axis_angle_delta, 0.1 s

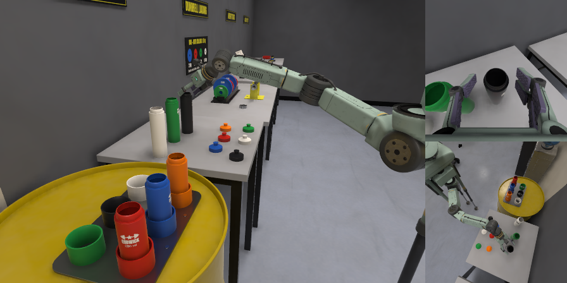R 1055 -141 199, 79 -13 -60, -17 -99 0, 78. Base. Camera 342 811 452, 48 -79 -39, -85 -52 0

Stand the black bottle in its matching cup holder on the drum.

position: 1.3 -0.2 -3.4; rotation: -0.12 -0.99 -0.05 0.3
base: 0.0 0.0 0.0
